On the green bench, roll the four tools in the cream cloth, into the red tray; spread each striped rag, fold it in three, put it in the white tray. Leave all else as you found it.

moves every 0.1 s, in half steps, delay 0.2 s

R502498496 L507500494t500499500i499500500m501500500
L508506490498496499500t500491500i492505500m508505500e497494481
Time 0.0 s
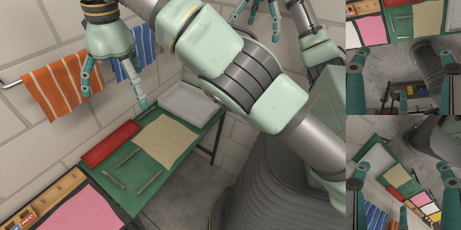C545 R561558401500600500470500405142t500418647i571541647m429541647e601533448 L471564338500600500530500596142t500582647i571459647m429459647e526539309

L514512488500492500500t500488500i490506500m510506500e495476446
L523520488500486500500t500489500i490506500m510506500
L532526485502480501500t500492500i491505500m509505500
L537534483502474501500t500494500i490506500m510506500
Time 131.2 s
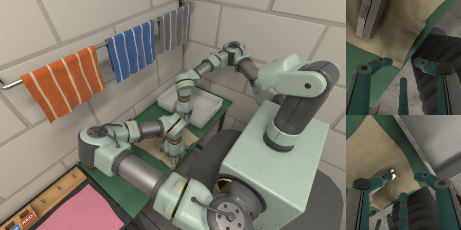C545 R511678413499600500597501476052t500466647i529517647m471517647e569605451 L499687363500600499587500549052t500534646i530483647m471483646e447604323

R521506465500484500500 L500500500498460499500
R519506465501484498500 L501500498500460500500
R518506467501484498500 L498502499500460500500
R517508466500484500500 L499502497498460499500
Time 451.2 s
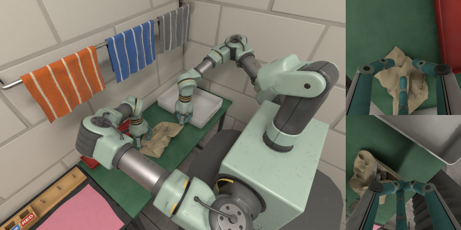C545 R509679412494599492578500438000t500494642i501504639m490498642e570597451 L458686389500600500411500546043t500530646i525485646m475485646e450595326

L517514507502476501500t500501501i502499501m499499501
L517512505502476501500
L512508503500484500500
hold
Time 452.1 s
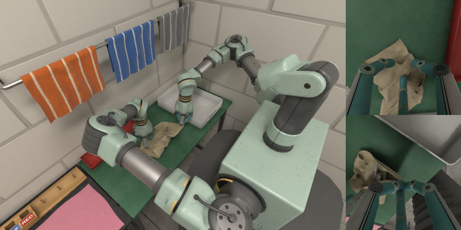C545 R509679412494599492578500438000t500494642i501504639m490498642e570597451 L461690391500600500404500528042t500529647i525486647m475486647e452598329

L503504499
L503508497
L503510497
L503512497
L503512499e505508509
L503512499
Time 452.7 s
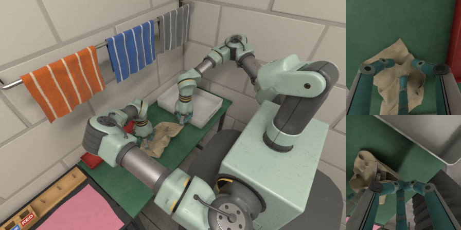C545 R509679412494599492578500438000t500494642i501504639m490498642e570597451 L462691391500600500404500528042t500529647i525486647m475486647e452599329

L501508498
L503508497
hold
hold
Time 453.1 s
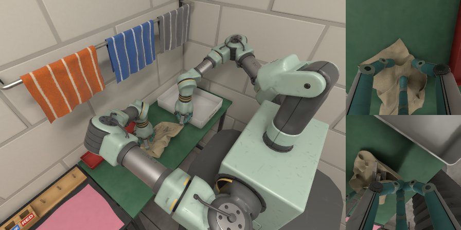C545 R509679412494599492578500438000t500494642i501504639m490498642e570597451 L462694391500600500404500528042t500529647i525486647m475486647e452600330

hold
L501498498t500497500i498501500m502501500
L501500498t500494498i493504498m506503498
Lt500487496i485509494m515508494
L503500497t500482492i477513488m522513489
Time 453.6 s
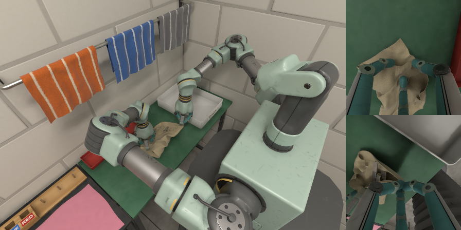C545 R509679412494599492578500438000t500494642i501504639m490498642e570597451 L462694391500600500404500528040t500527647i524486647m476486647e452600331

Lt500484493i480511489m520512490
Lt500491497i489506495m511507495
Lt500500502i500500502m501500502
Lt500502503i501498503m499498503
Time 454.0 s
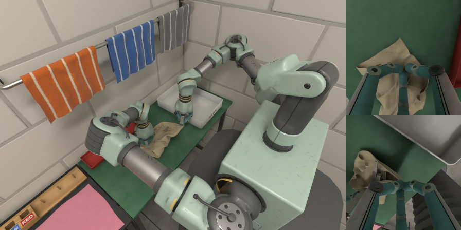C545 R509679412494599492578500438000t500494642i501504639m490498642e570597451 L462695391500600500404500528000t500510640i506498638m494497639e452600331

Lt500504502i504497503m496497503
Lt500507503i508495505m492495504
Lt500509503i511493505m490494504
Lt500507503m491495504
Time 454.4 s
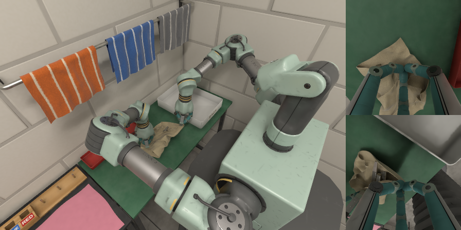C545 R509679412494599492578500438000t500494642i501504639m490498642e570597451 L462695391500600500404500528005t500513643i508496642m492495642e452600331

hold
L503496497t500500501i500500501m499499501
Lt500496498i495503498m505503498
Lt500492497i490506496m510505496
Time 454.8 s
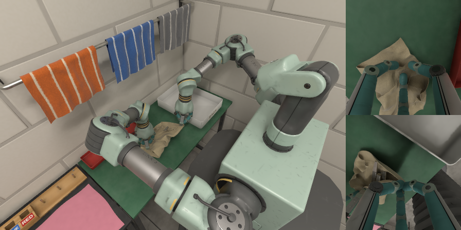C545 R509679412494599492578500438000t500494642i501504639m490498642e570597451 L462695391500600500404500528025t500521646i518490646m482490646e452600331

Lt500492496i490506495m510506495
Lt500493498i492505496m508505496
L501498498t500493497i491505495m508505495
Lt500493498i492505496m508505496
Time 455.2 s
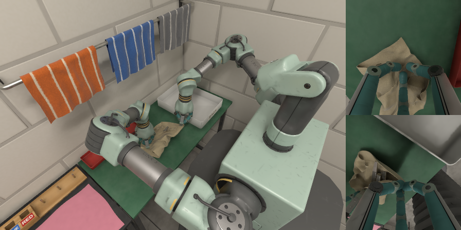C545 R509679412494599492578500438000t500494642i501504639m490498642e570597451 L463695391500600500404500528006t500513643i509495643m491495642e452600331

Lt500506503i506496504m494496504
L503498497t500508505i508495506m492494506
Lt500506504m493495505
hold
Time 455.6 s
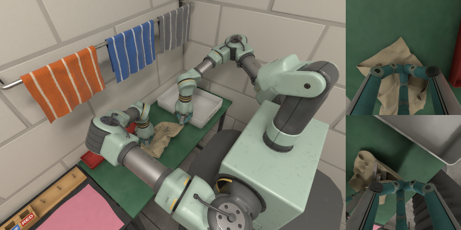C545 R509679412494599492578500438000t500494642i501504639m490498642e570597451 L463695391500600500404500528004t500512644i508496643m492496643e453600331

hold
Li501499500
L502494496t500505500i505497500m495497500
L500488496t500507500i506496500m493496500
L499478497t500504500i504498500m496498500
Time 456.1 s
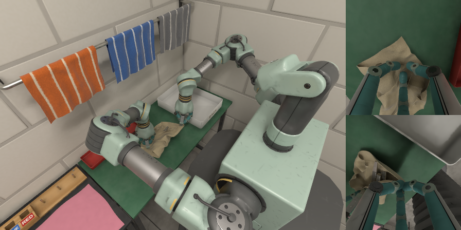C545 R509679412494599492578500438000t500494642i501504639m490498642e570597451 L463695391500600500404500528017t500517647i514492647m486492647e453600331

L499472497500502500500t500510500i509495500m491495500
L498468499501506498500t500511500i510494500m490494500
L498470499501512498500
L496474500500516500500
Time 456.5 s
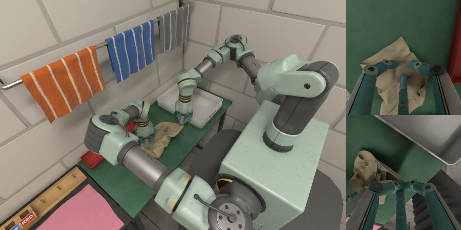C545 R509679412494599492578500438000t500494642i501504639m490498642e570597451 L463691391500600500404500529037t500528647i523487647m477487647e453598330

L495478502500520500500
L493480506500520500500i501499500
L492484508500518500500
L493488506500516500500
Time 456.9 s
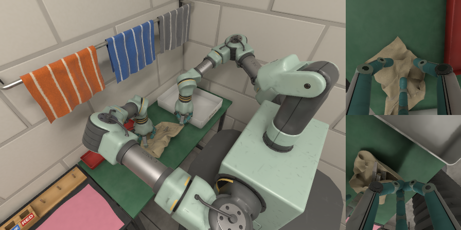C545 R509679412494599492578500438000t500494642i501504639m490498642e570597451 L462687392500600500408500539049t500532647i528484647m472484647e453596330

L494494504500514500500
L497496503502510501500
L497498501
hold
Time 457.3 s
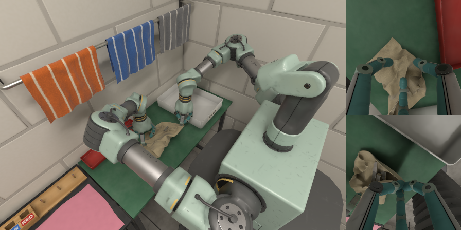C545 R509679412494599492578500438000t500494642i501504639m490498642e570597451 L461686394500600500411500546049t500532647i528483647m472484647e453596331

hold
hold
L501498498497504497500i499501500m501501500
L503498499495510496500
L506498502492520492500
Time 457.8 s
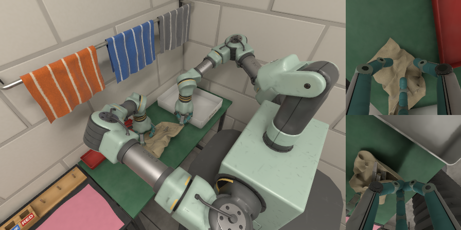C545 R509679412494599492578500438000t500494642i501504639m490498642e570597451 L460686394501600499412501548049t500532647i528484647m472484647e453596331

L506498502489526489500
L505498504488532488500
L507498505487534486500
L507498505485536485500
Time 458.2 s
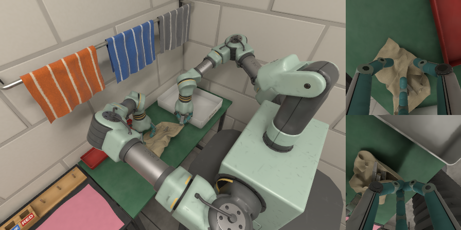C545 R509679412494599492578500438000t500494642i501504639m490498642e570597451 L461686395506600493421509561048t500532647i527484647m473484647e455598334

L508500506485536485500
L507498505485538485500
L508498506485538485500
L507498505485536485500
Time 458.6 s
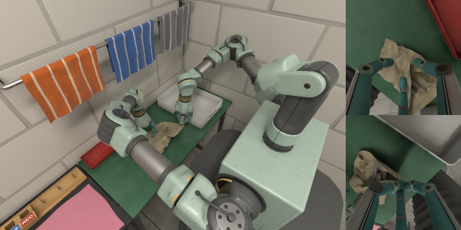C545 R509679413494599492578500438000t500494642i501504639m490498642e570597451 L462686396512597481438522575048t500532647i527484647m473484647e460602340

L507498505487532486500
L506498502489526489500
L506500500492520492500e530534526
hold
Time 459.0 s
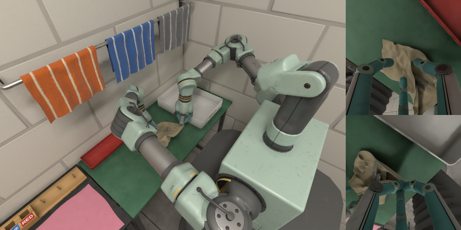C545 R509679413494599492578500438000t500494642i501504639m490498642e570597451 L463687397516595472453532582048t500533647i527484647m473484647e467607348

hold
hold
hold
hold
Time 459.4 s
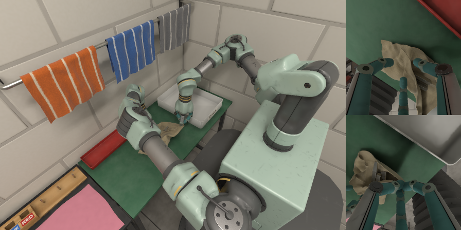C545 R509679412494599492578500438000t500494642i501504639m490498642e570597451 L464687397516594469457534584048t500533647i527484647m473484647e468609349

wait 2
L502502494
L502506494e501522503
L502512494e501528503
L500512494
L500512494
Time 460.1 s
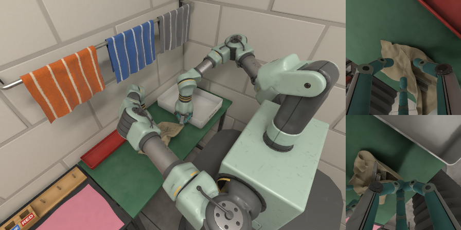C545 R509679412494599492578500438000t500494642i501504639m490498642e570597451 L464688397515594469457535584048t500533647i527484647m473484647e468610349

L500510496
L502510496502502501500
L502512494
L502510494
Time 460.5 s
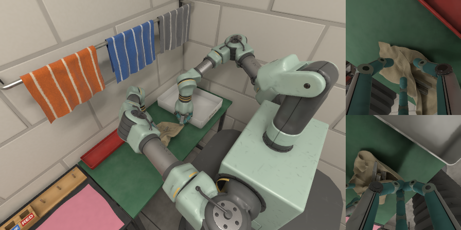C545 R509679412494599492578500438000t500494642i501504639m490498642e570597451 L464690397515594469458534584048t500533647i527484647m473484647e468613349

L502508494
L502504496
hold
hold
